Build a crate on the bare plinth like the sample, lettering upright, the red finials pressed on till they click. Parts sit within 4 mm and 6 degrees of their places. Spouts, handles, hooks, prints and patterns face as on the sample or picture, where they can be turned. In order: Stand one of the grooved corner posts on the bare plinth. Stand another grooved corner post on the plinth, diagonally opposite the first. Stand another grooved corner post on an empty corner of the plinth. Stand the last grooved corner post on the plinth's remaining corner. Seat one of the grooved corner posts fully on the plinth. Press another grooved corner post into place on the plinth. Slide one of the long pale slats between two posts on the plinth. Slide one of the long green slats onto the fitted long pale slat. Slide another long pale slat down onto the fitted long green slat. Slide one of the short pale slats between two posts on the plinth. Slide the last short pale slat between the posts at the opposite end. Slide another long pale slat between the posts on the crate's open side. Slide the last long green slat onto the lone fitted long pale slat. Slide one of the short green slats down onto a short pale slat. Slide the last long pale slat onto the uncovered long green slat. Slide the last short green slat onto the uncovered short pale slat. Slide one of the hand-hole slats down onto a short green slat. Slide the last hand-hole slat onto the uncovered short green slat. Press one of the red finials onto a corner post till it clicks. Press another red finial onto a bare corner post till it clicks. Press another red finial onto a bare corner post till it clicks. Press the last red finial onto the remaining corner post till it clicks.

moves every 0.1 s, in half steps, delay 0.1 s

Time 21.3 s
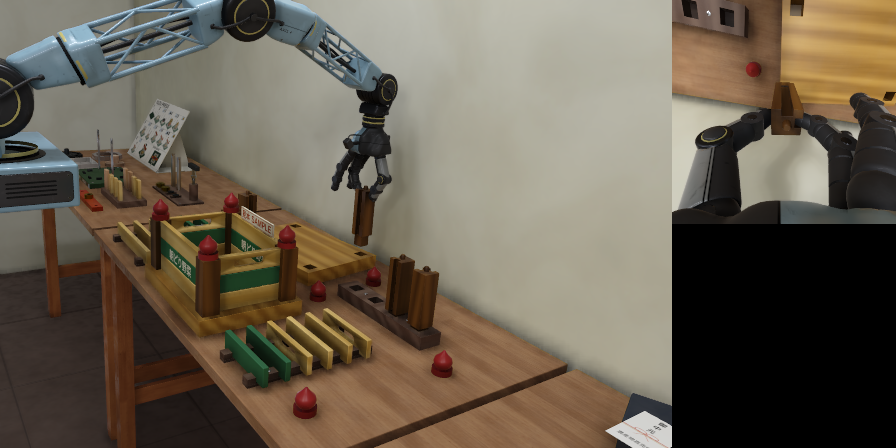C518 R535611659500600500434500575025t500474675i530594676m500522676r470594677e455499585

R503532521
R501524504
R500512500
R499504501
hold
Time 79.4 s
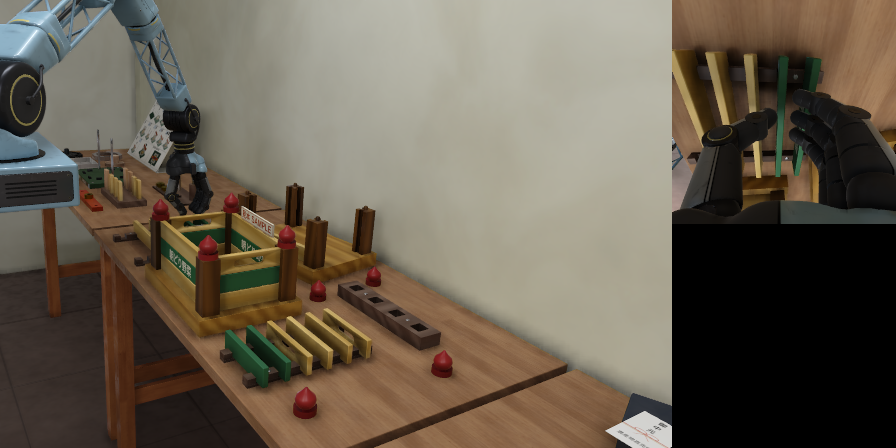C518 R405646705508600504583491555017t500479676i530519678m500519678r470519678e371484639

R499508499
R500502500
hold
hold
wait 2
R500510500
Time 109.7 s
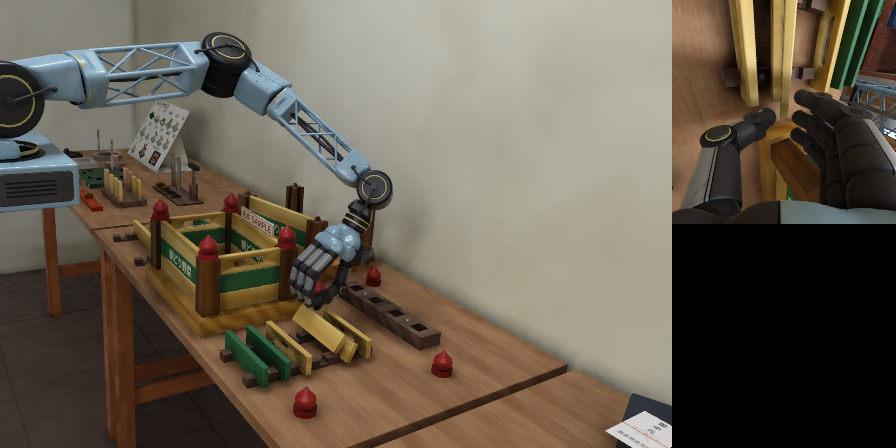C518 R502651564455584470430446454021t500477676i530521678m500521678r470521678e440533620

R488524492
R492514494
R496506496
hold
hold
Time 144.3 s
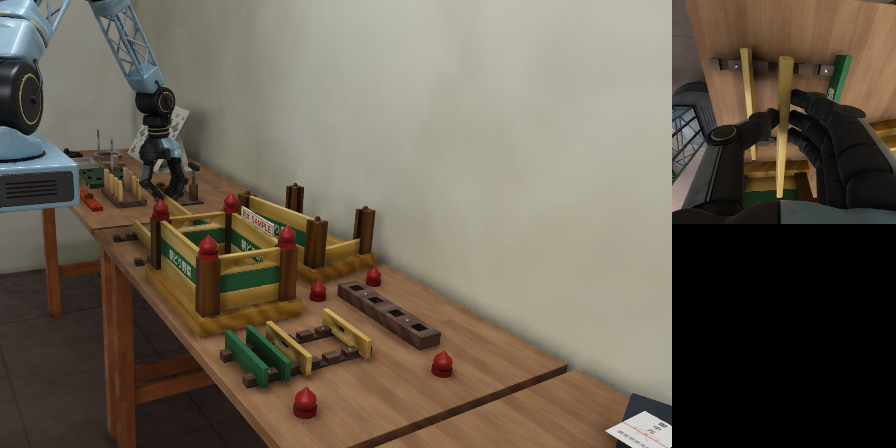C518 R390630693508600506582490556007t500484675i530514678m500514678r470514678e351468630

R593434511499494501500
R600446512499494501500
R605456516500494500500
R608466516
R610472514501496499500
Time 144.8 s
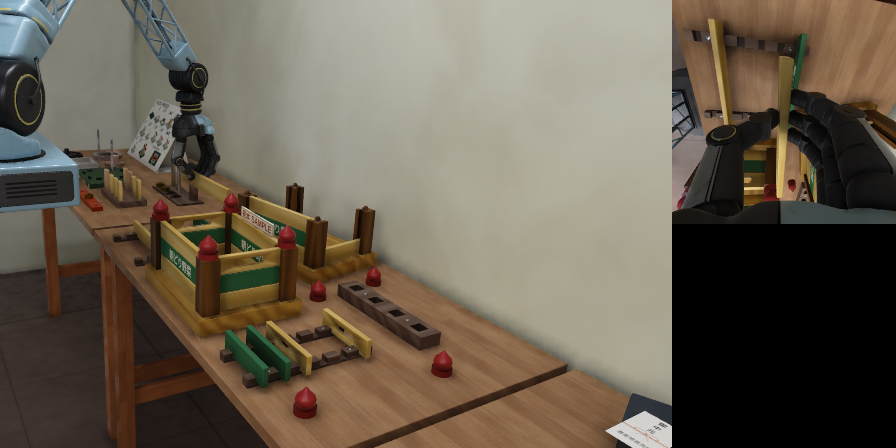C518 R414614696507600506579491560007t500484675i530514678m500514678r470514678e364463624

R613478514501494499500
R613482514501494499500
R614488513499494499500
R613490514499494499500e559536512
R613490514501494499500e560538510
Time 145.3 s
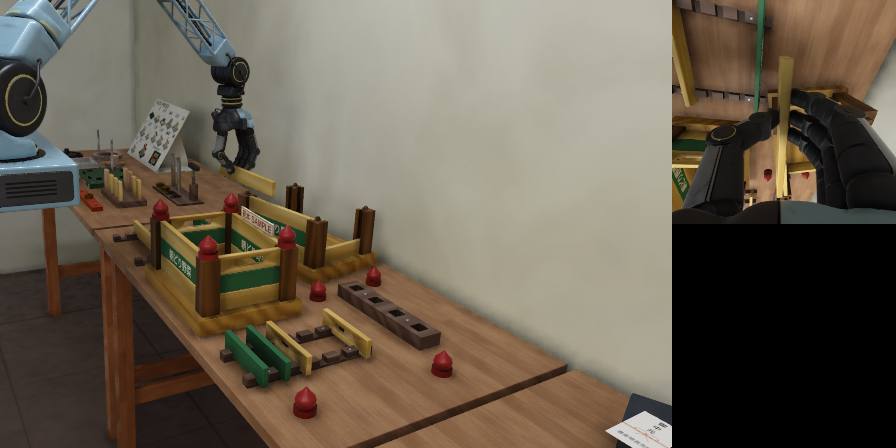C518 R443608699508600506576490564007t500484675i530514678m500514678r470514678e380468625

R613492514501494499500
R614494513501496499500
R615494515501496499500
R613496514501494499500
R613498514501494499500
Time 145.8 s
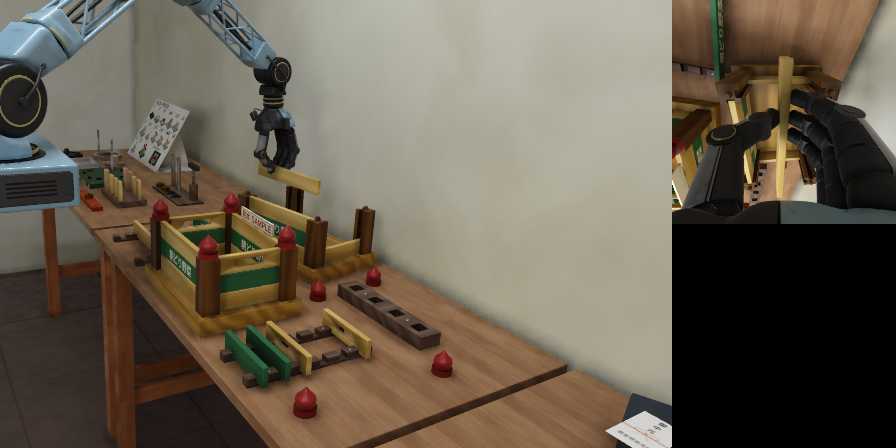C518 R472607703508600506573490568007t500484675i530514678m500514678r470514678e398479627

R608502513501496499500
R600508512
R569520508501498499500
R539530505
R513528502
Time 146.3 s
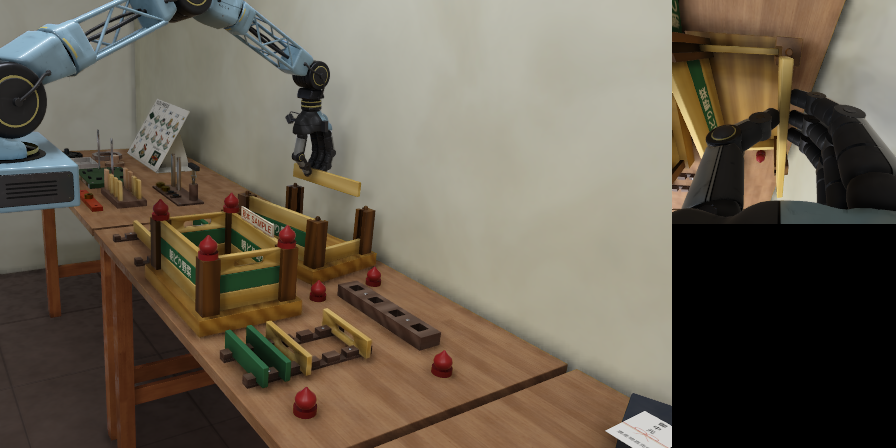C518 R497608706507600506571490570007t500484675i530514678m500514678r470514678e415495627

R503518500
R499510499
hold
R500500500
hold
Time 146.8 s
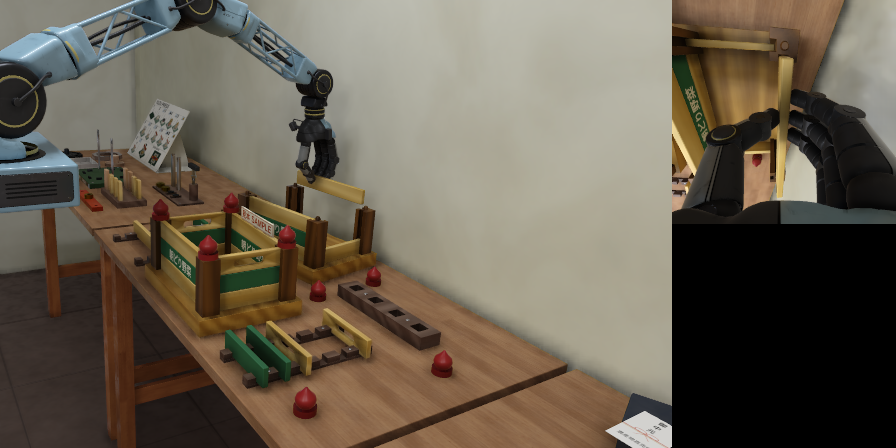C518 R499613706508599507570489570007t500484675i530514678m500514678r470514678e416499628

hold
R500502497
R500506497501500499500
R501508499
R501510499501500499500
R501522499
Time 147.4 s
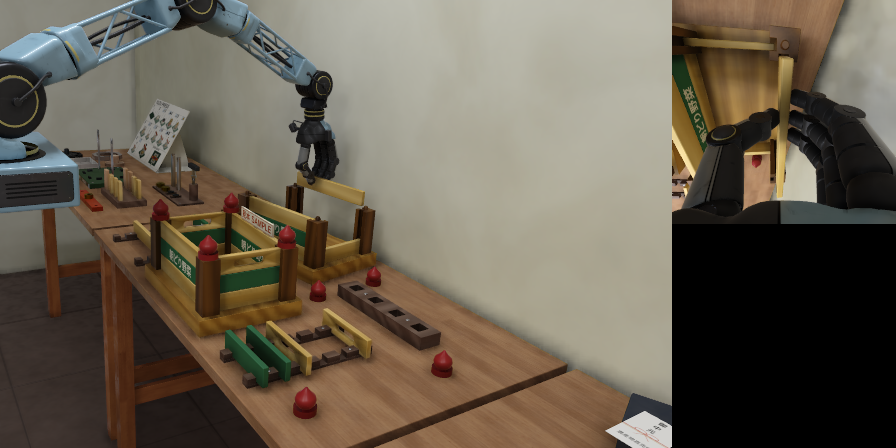C518 R499614706508599508570489570007t500484675i530514678m500514678r470514678e416498628

R501530499
R500522500
R500506500
hold
hold
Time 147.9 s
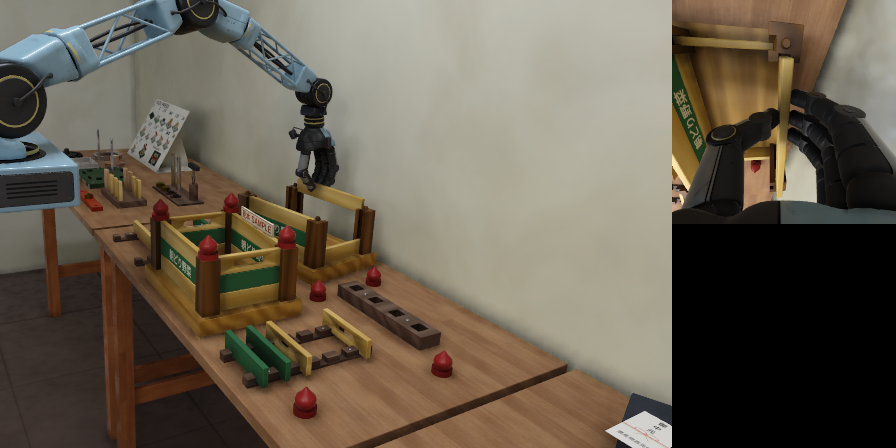C518 R499619706509599508570488570007t500484675i530514678m500514678r470514678e417501629

R500514500
R500530500
R500556500
R500576500
R500592500
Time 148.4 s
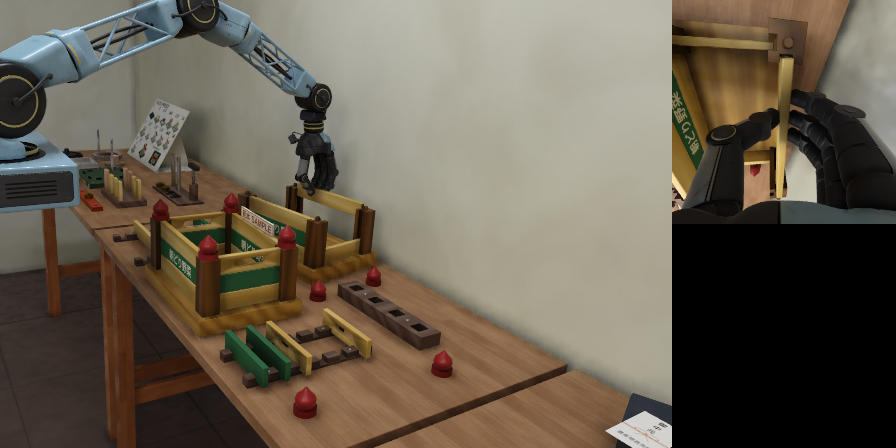C518 R499624706509599508570488570007t500484675i530514678m500514678r470514678e418504629

R501592501501500499500e506558519
R499578501e503550516
R499560501
R500538500
R501522499t500518492i500491496m500491496r500490496
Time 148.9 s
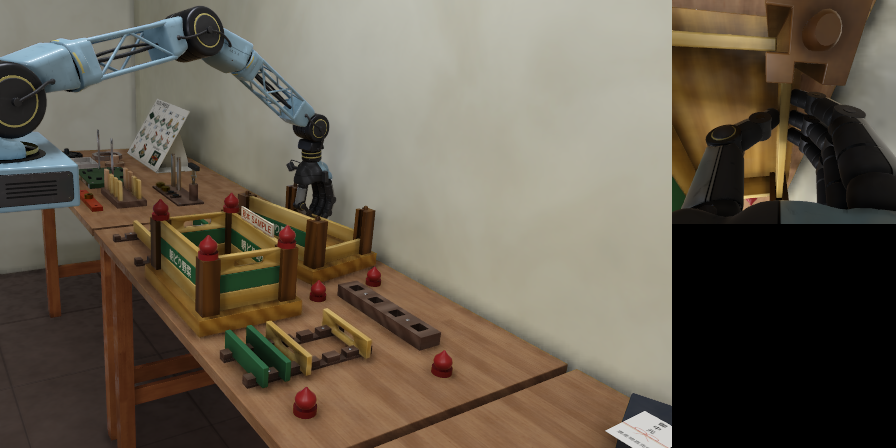C518 R499645706509599508570488570007t500484675i530514678m500514678r470514678e420517633

R500510500t500506498i500497499m500497499r500497499
Rt500499500i500501500m500501500r500501500
hold
Rt500499500i500501500m500501500r500501500
Rr500501500
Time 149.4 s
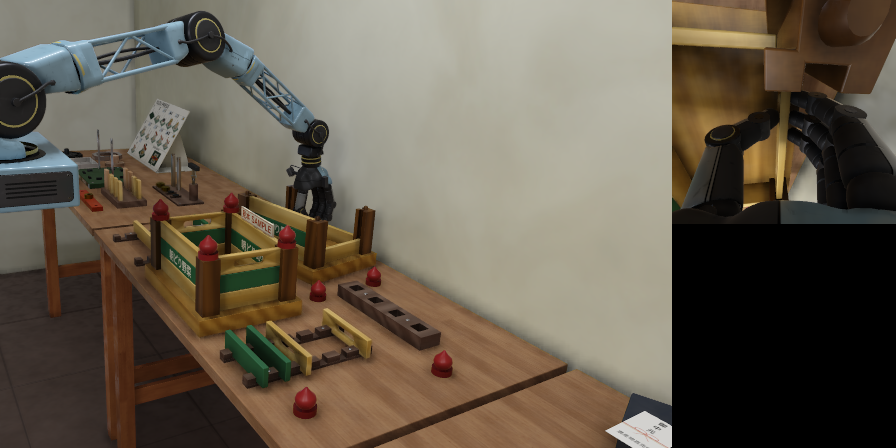C518 R500648706509599508570488570010t500482676i530515678m500515678r470515678e421519633

hold
hold
R500486500t500498500i500502500m500502500r500502500
R500470500
R499440499t500498499
R496418498500502500500
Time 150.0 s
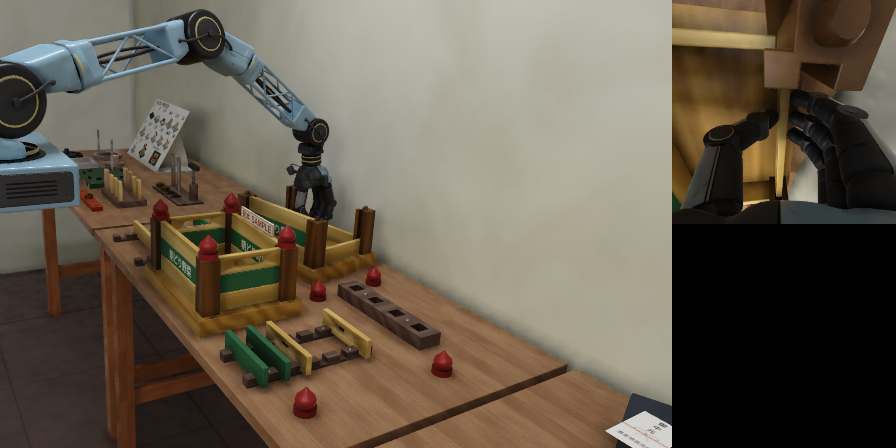C518 R499645706509599508570488570014t500480676i530517678m500517678r470517678e420515633

R489398499i500501500m500501500r500501500
R479392500499504501500t500499501i500501500m500501500r500501500
R462396502499504501500m500502500
R442408504499506501500i500501500m500501500r500501500
R416432505499506501500
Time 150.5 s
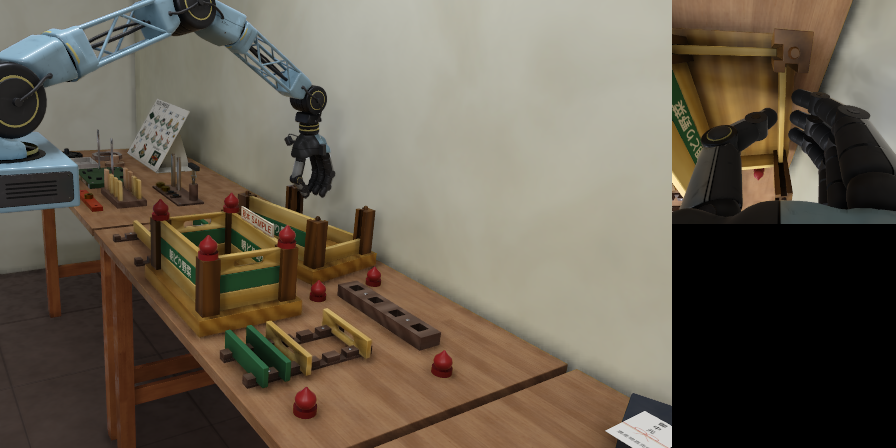C518 R495622706509599509572487568017t500479676i530518678m500519678r470519678e414499630

R399458507497506503500
R391490507497506503500
R388514507499508501500e426466516
R389532505499508501500
R392540506497506500500
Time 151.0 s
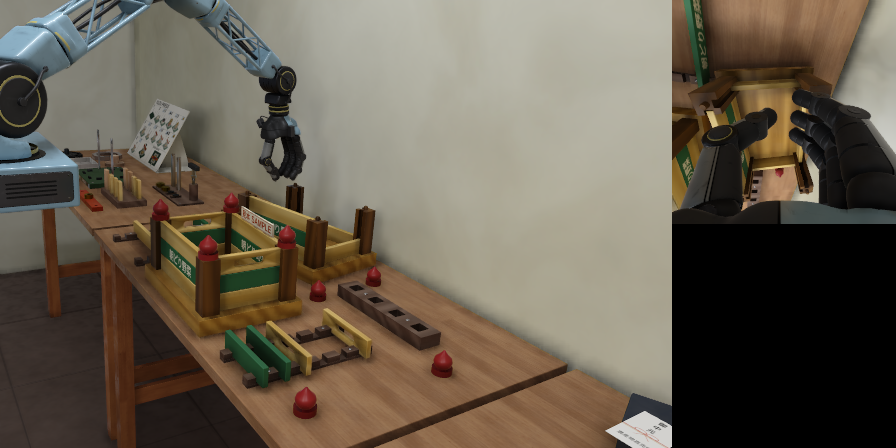C518 R470613708509599508576488564017t500478676i530519678m500519678r470519678e397484631

R398548506499506501500
R399550505499506501500
R399552505499506501500
R398554506499506501500
R399556505499506501500
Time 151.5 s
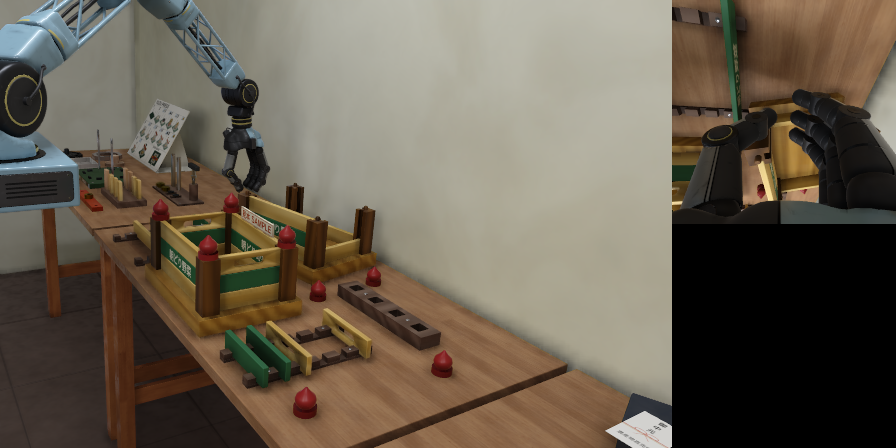C518 R444625710509599506580490560017t500478676i530519678m500519678r470519678e382483636

R402556502499506501500
R406558504499506501500
R415558504
R439554504501502501500
R466546501501502501500
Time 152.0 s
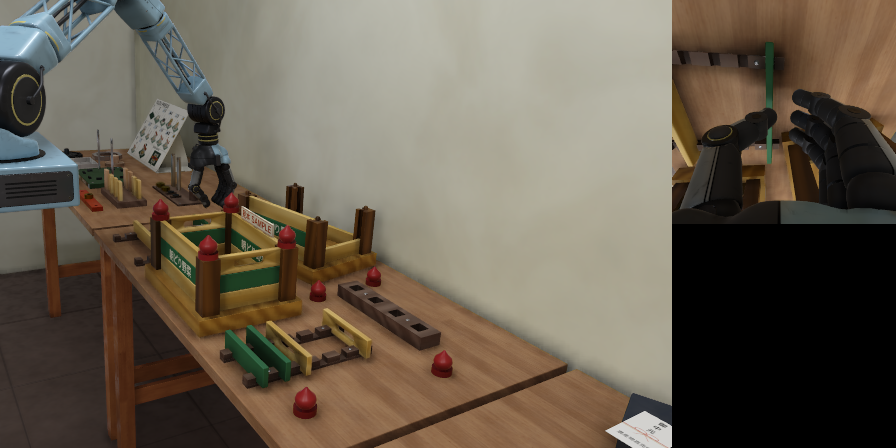C518 R419640711508600504583491556017t500478676i530519678m500519678r470519678e369488642

R489532499
R497520500
hold
hold
hold
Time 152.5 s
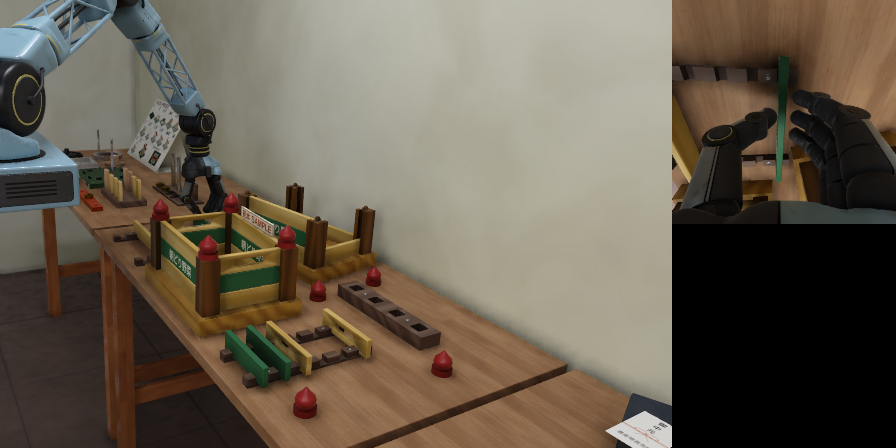C518 R415648712508600505583491555017t500478676i530519678m500519678r470519678e368492644

hold
R500510500
R500522500
R500534500
R501536501
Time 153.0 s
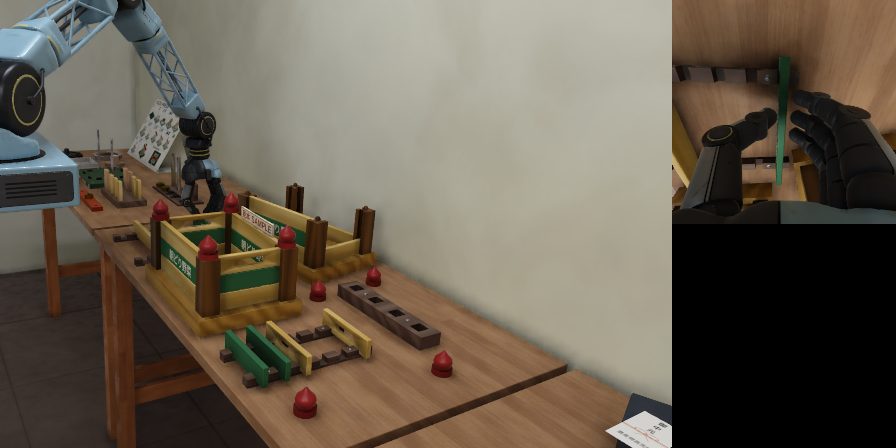C518 R415651712508600505583491555017t500478676i530519678m500519678r470519678e368494645

R501530499
R500520500e494516508
Re491508505
R499502499
hold
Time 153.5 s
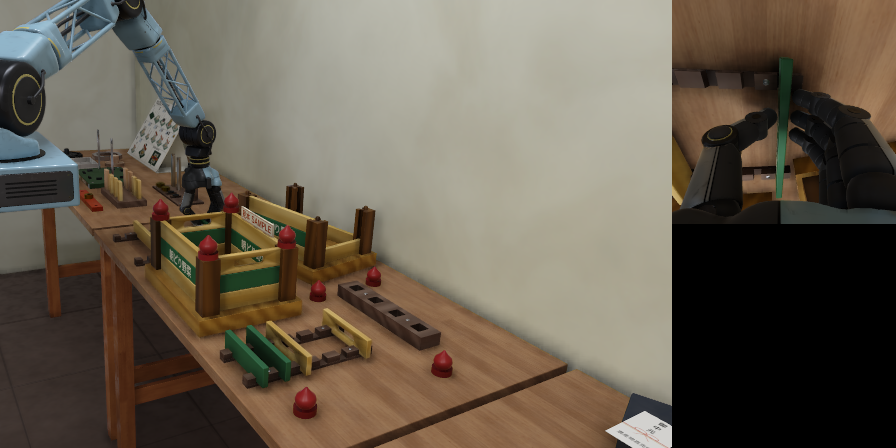C518 R415656712508600505583491555017t500478676i530519678m500519678r470519678e368498647

Rt500502500i500498500m500498500r500498500
Rt500506500i500495500m500495500r500495500
hold
Rt500506500i500495500m500495500r500495500
Rt500501500i500499500m500499500r500495500
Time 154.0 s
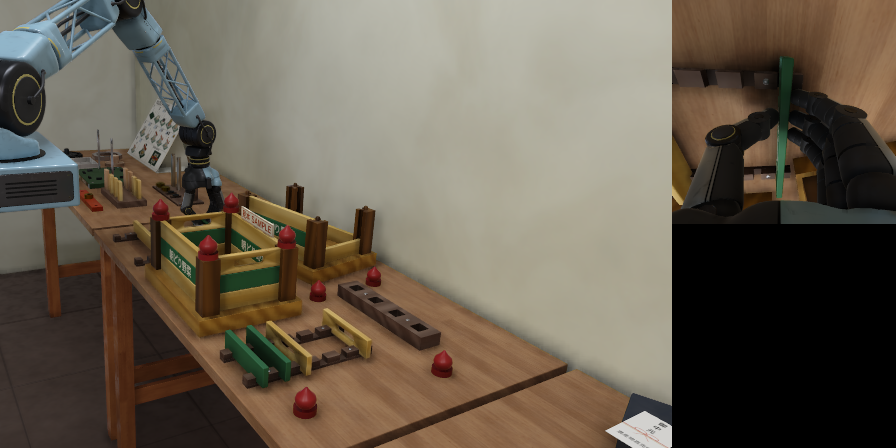C518 R415656712508600505583491555010t500482676i530516678m500516678r470516678e368498647

Rt500509496i500495498m500496498r500496498
Rt500518491i500491496m500491496r500492496
Rt500526487i500487495m500487495r500488495
Rt500524488m500488495r500488495
hold
hold
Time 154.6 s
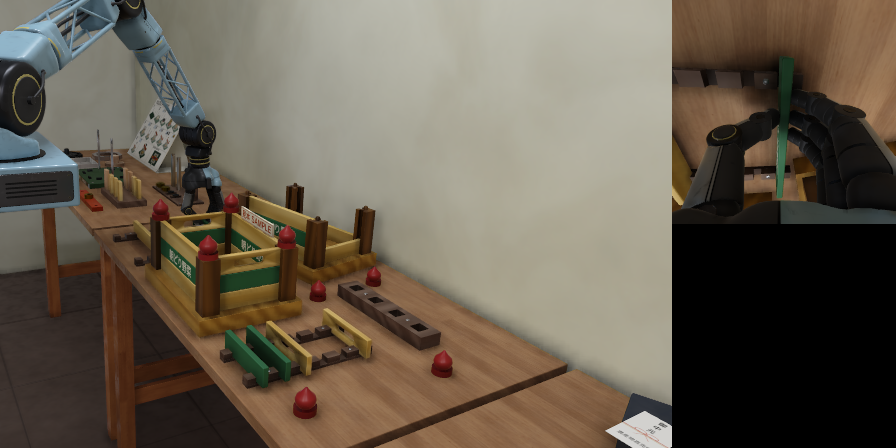C518 R415657712508600505583491555007t500484675i530514678m500514678r470514678e368498647

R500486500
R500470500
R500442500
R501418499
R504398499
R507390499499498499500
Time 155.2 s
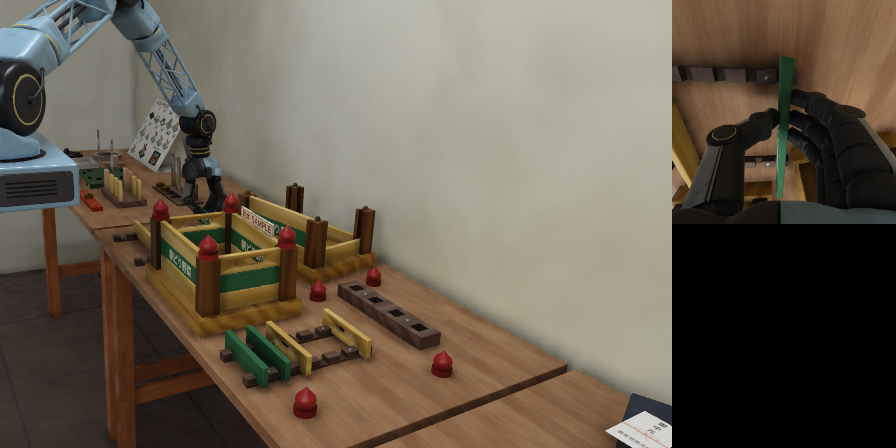C518 R415646712508600505583491555007t500484675i530514678m500514678r470514678e367491644

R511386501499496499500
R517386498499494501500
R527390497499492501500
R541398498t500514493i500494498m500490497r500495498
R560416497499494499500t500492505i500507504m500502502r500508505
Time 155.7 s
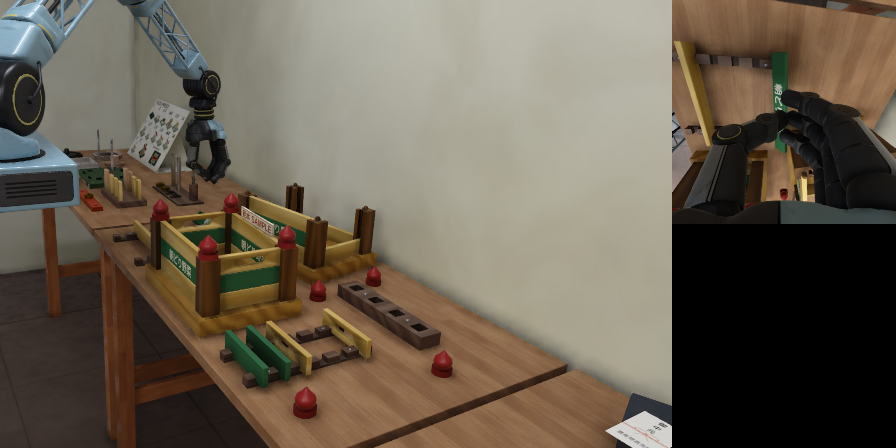C518 R418617711508600506581490558000t500495671i530503674m500512676r470504674e366474633

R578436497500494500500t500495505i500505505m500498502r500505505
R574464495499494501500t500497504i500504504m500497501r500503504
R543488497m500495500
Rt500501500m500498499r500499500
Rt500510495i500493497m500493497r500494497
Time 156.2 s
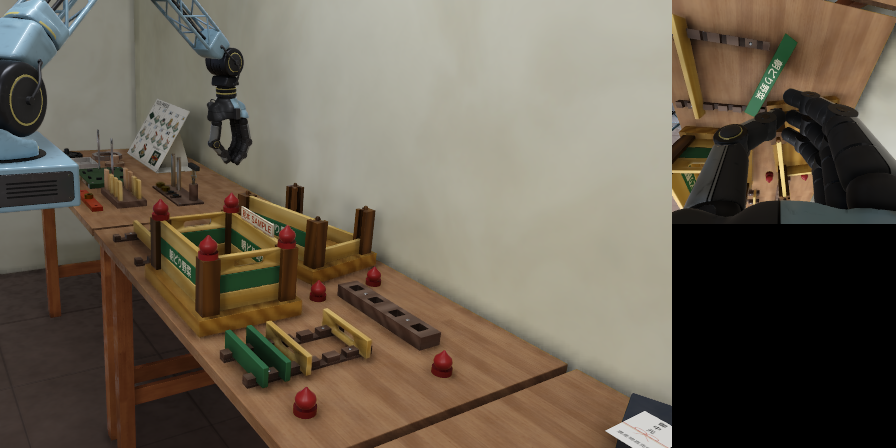C518 R434604710507600505578491562000t500491676i530507678m500512679r470507678e374470628

Rt500509496i500494498r500495498
Rt500503499i500499500m500497499r500499500
R500504500500498500500t500499500i500504501m500498499r500504501
R496512498500490500500t500488501i500515502m500507500r500514502
R497522497501478501500t500475501i500524501m500513499r500520501
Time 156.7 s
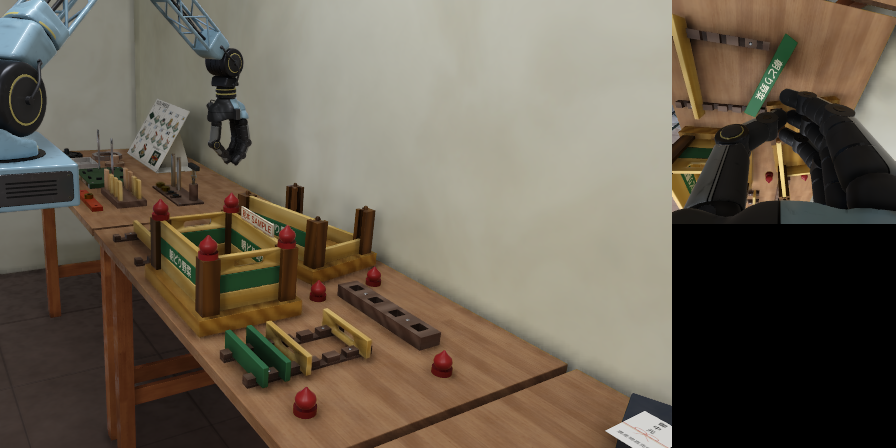C518 R433604710507600505578491562000t500492675i530504677m500512679r470505677e374470629

R496530496501462501500t500471501i500528501m500519500r500524501
R497534494500448503500t500476500i500521500m500518500r500518500
R496536496500438503500i500514500m500515500r500516500
R497536494500434503500
R497536494500434503500
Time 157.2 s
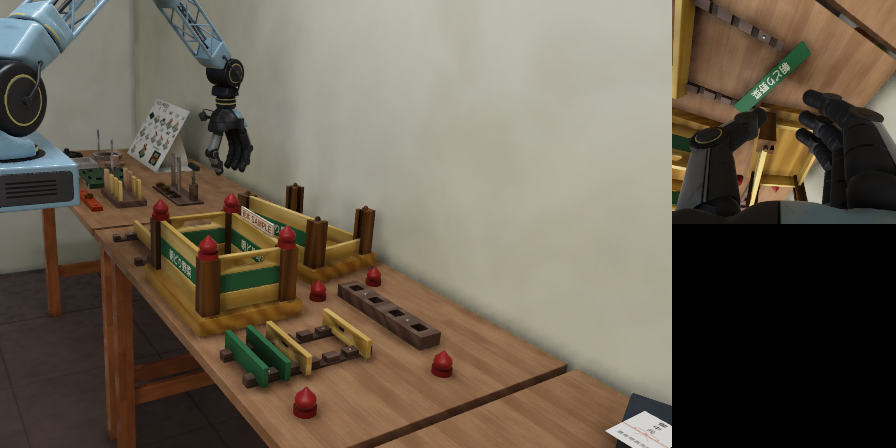C518 R432612710504600507551492586046t500463676i530534678m500533678r470531678e381471628

R496536496500434503500
R496534496500432503500
R496534496500432503500
R496534496500432503500
R496536496499432501500
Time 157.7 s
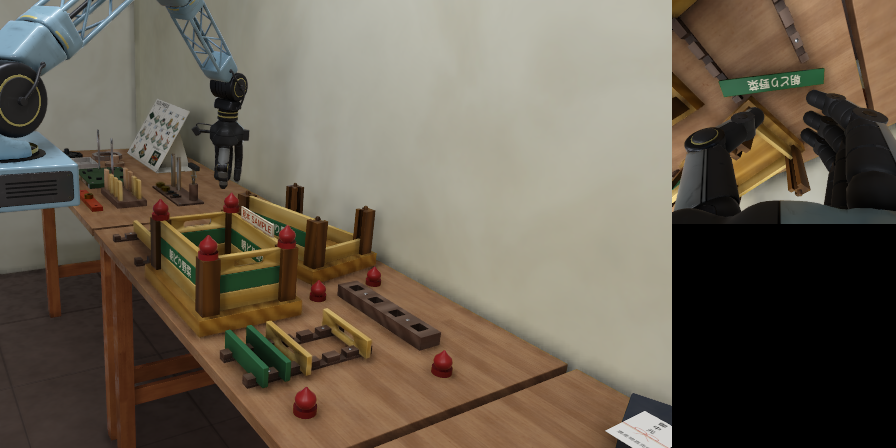C518 R431622708497600506487494599054t500460676i530537678m500537678r470537678e397477626

R497536497499432501500e534530505
R495536497499434501500
R496536498499434501500
R496536496499432501500
R496536496499432501500
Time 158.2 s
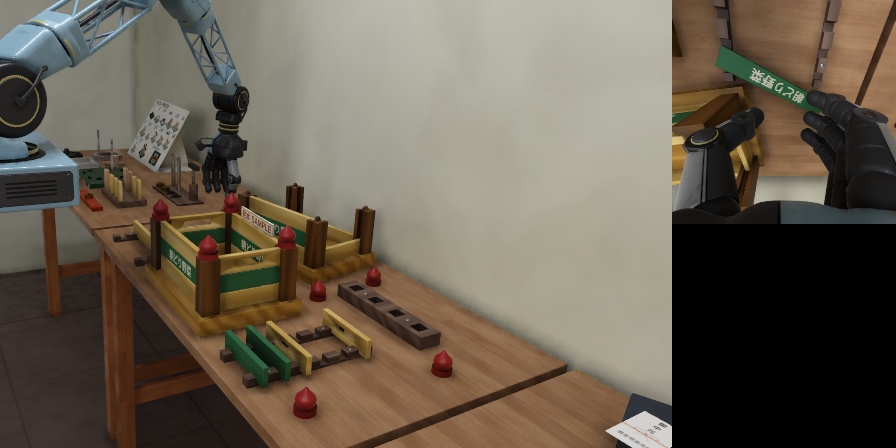C518 R430630708494600501438495578054t500460676i530537678m500537678r470537678e404483627

R495534497497434500500
R495534497499434499500
R495536497499432499500
R497536497499432499500
R497536497499438499500
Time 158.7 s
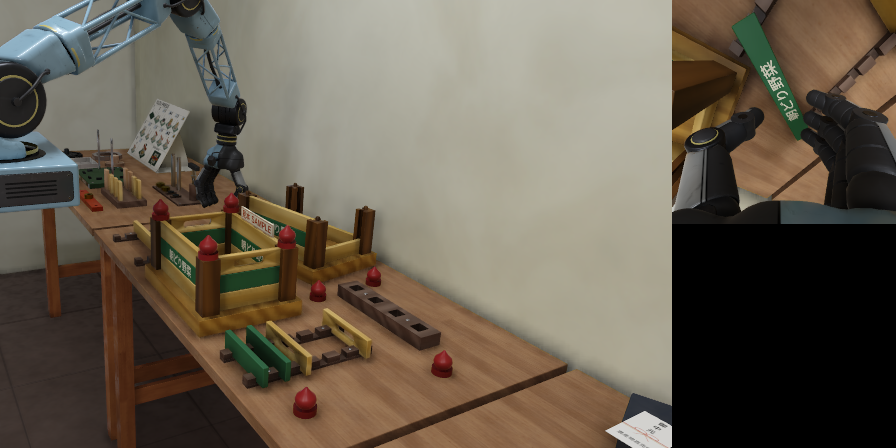C518 R429641707495600495403497522054t500460676i530537678m500537678r470537678e411493628

R496536498499446499500
R496536498499458499500
R496536498500476500500
R499534499500490500500
R500526497
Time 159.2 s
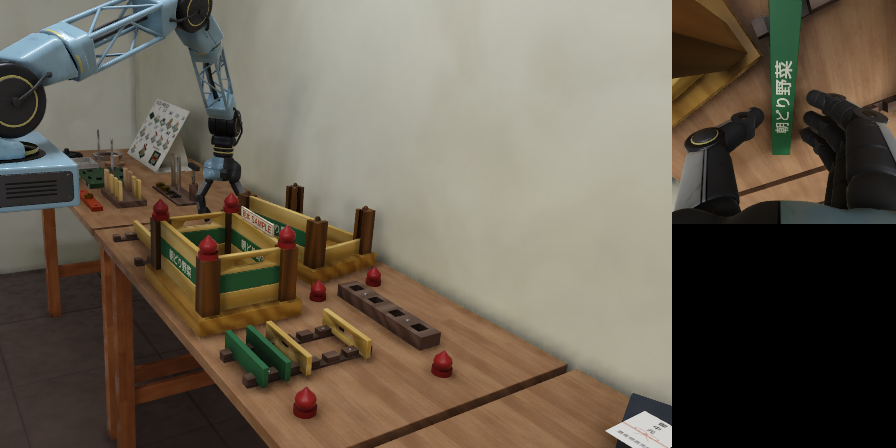C518 R428649706498600492401497486054t500460676i530537678m500537678r470537678e414499630

R500516500
hold
hold
hold
R500512497
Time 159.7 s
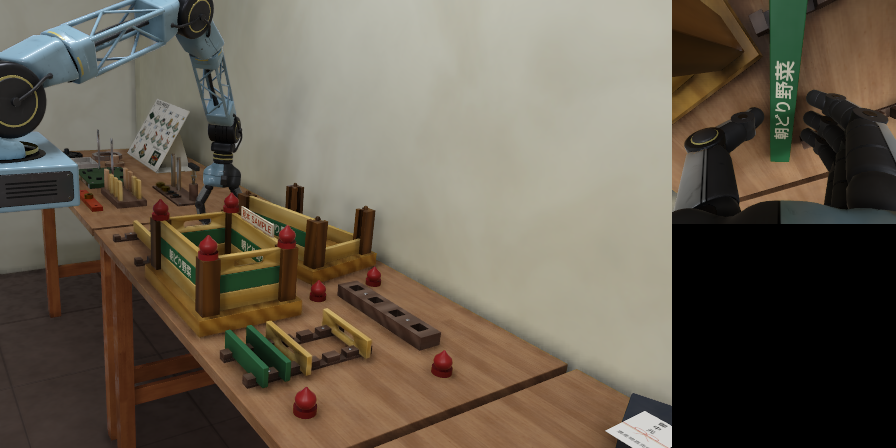C518 R428653706498600492401497485054t500460676i530537678m500537678r470537678e414502631

R502528496
R502542496
R501542499
R499534499
R499524496
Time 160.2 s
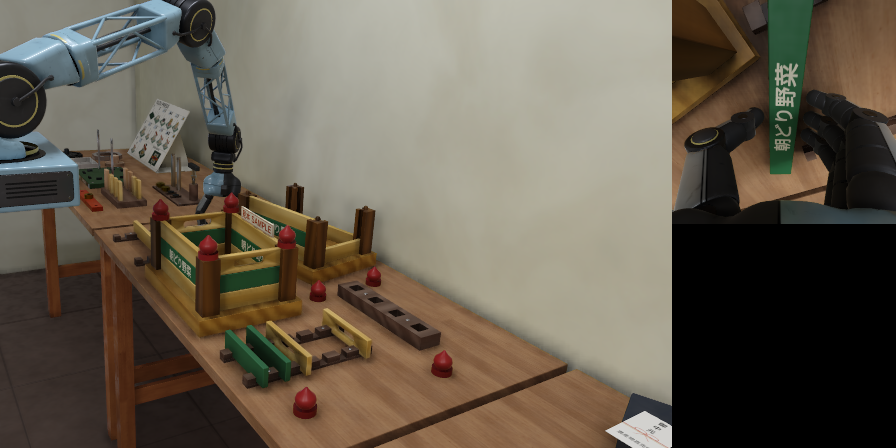C518 R428661705498600492401497485054t500460676i530537678m500537678r470537678e415507633

R500512497
hold
Rt500503500i500496500m500497500r500496500
R500502500t500507500i500492500m500493500r500493500
Rt500510500i500489500m500490500r500489500
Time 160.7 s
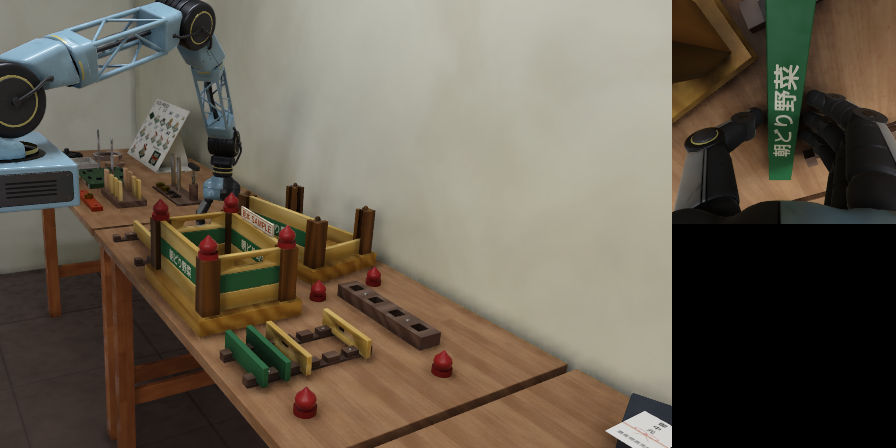C518 R428663705499600493401498485052t500461676i530536678m500536678r470537678e415509634

Rt500510500i500494500m500495500r500494500
Rt500504500i500495500m500495500r500495500
Rt500501500i500498499m500499500r500499500
Rt500509498i500493498m500495499r500495499
Rt500518494i500489496m500491497r500491497
Rt500524491i500487496m500488496r500488496
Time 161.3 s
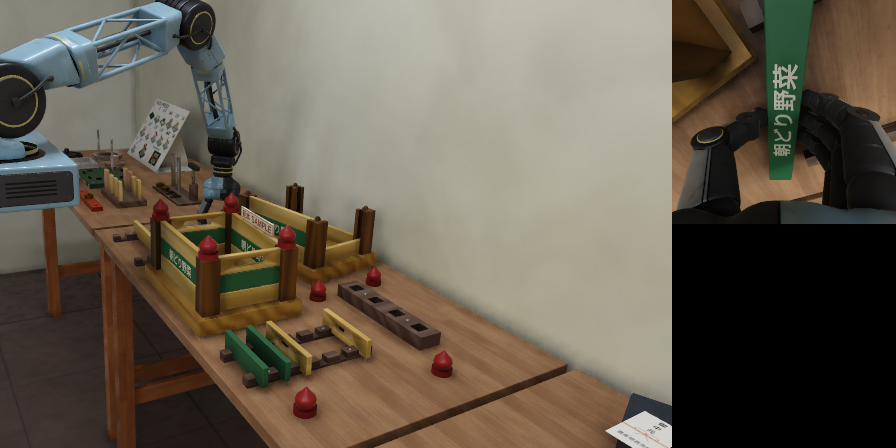C518 R428663705499600493401498485039t500467676i530528678m500529678r470530678e415509634

Rt500522492m500489497r500489497
R499502499t500522493m500489497r500489497
Ri500487497
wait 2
R499490499
R499474499
R503446500500506500500e491460490
R504424502500514500500
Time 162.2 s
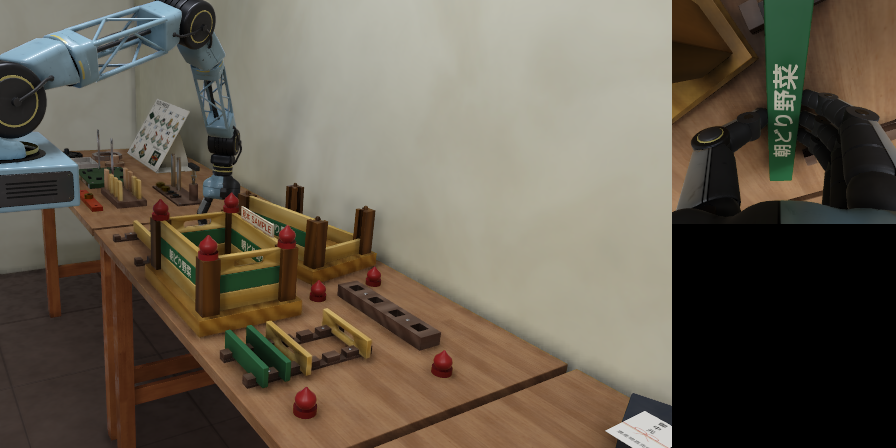C518 R428661705499600492401497485037t500468675i530528678m500528678r470529677e415507633

R507412502500528500500
R514410501500544500500
R524410503501556501500
R528412504501562501500
R538416506503564500500
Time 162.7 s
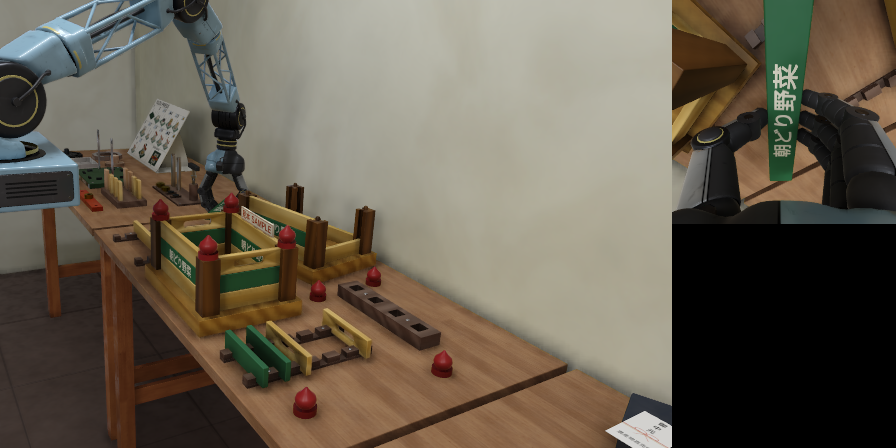C518 R432638706496600495402497520037t500468675i530528678m500528678r470529677e411489626

R545422508501566499500
R556428506500566500500
R563436508500566500500
R572446505501566499500
R578454503501564499500
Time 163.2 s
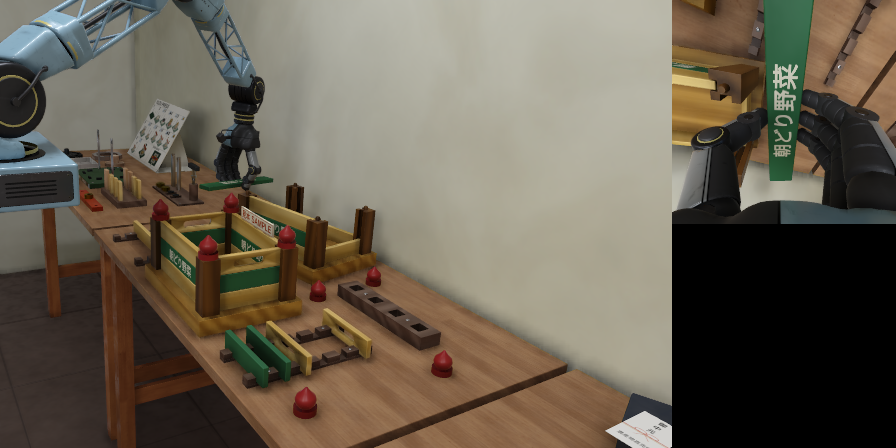C518 R443621707495600499426497567037t500468675i530528678m500528678r470529677e410483623

R584462500501564499500
R588472499500566497500
R589482495500566497500
R590488492500564497500
R591492485500564497500
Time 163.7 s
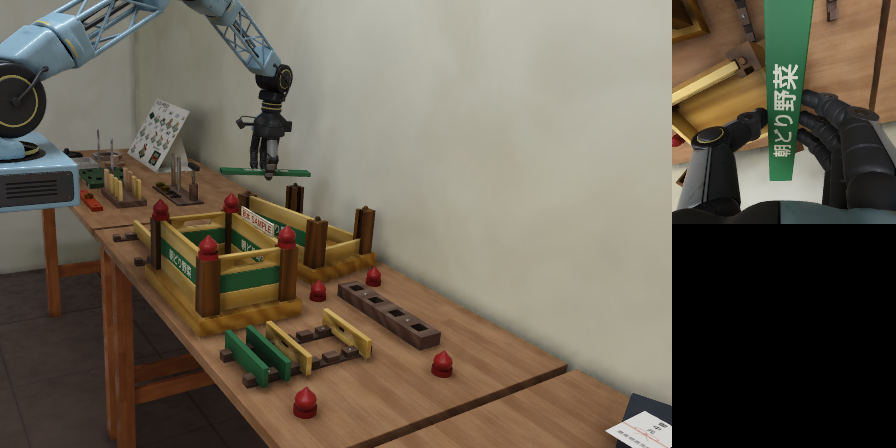C518 R464612708497600502475497597037t500468675i530528678m500528678r470529677e413484622

R592496482500566497500e514526509
R589496479500566497500
R588498478500566497500
R588500472499564496500
R588502469499562496500
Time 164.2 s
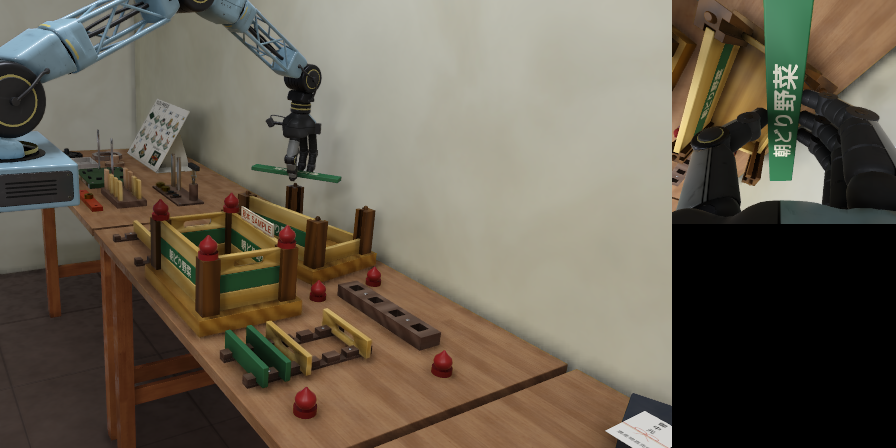C518 R487610703500600503534497594037t500468675i530528678m500528678r470529677e417491623

R584504468500554497500
R577510466499544499500
R560520471499528499500
R535528482499514499500
R515524492501504499500
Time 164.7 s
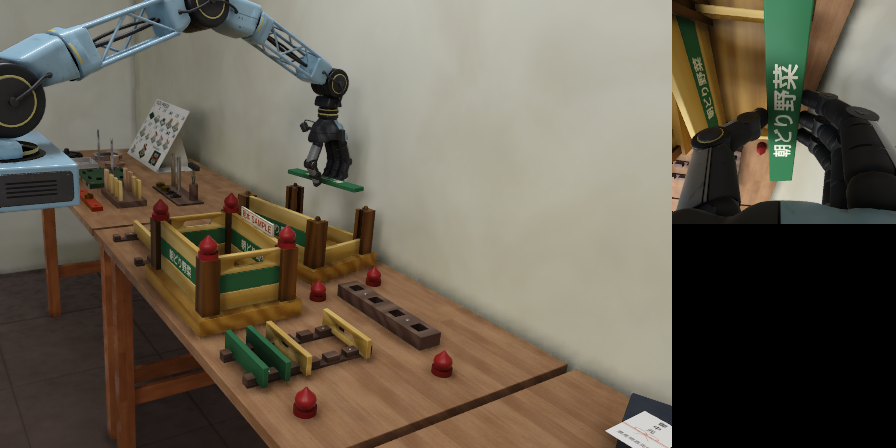C518 R508612695503600501570497571037t500468675i530528678m500528678r470529677e425500623

R506516497
R501508499
R499504501
hold
hold
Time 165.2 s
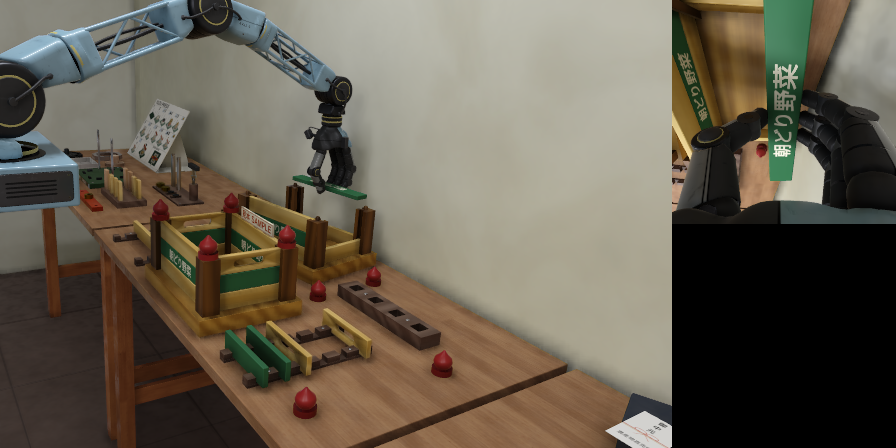C518 R509617694503600502572496570037t500468675i530528678m500528678r470529677e426503623

R500508500
R500518500
R500526500
R500528500
R500522500
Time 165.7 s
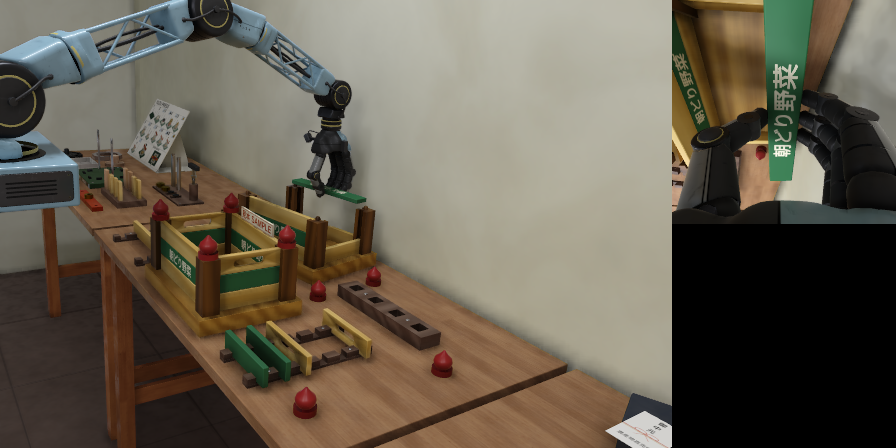C518 R509620694503600502571496570037t500468675i530528678m500528678r470529677e427505623

R500516500t500516495i500491497m500492498r500492498
Rt500505499i500497500m500497500r500497500
R499502499t500499500i500501500m500501500r500501500
hold
Rt500499500i500501500m500501500r500501500
